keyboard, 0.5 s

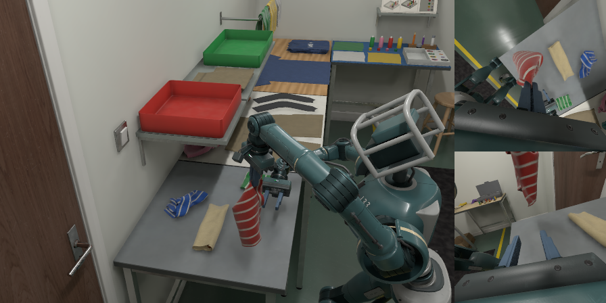R 140 986 1263, -31 23 -92, -95 1 32, 40. L 64 737 1063, -8 99 9, -50 -12 85, 2. Base. Camera 1095, -1 51 86, 100 3 0

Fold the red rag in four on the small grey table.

L> d3 f6 w7 i3 q17 l1 x2
